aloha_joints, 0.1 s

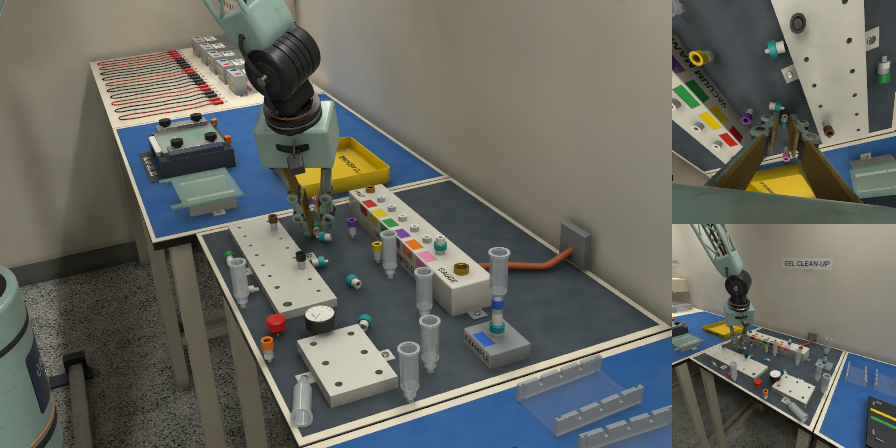R joints 16 27 126 44 29 -115, 657 -59 30, 18 30 -94, -86 51 0, 18. Torso joints 21. Base. Camera 307 -1204 600, 29 85 -44, 93 -35 -7
[0.276, 0.475, 2.199, 0.776, 0.503, -2.005, 0.10, 0.021, 0.000, 0.000, 0.000]

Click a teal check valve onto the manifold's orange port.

[0.259, 0.442, 2.176, 0.645, 0.504, -1.873, 0.00, 0.021, 0.000, 0.000, 0.000]
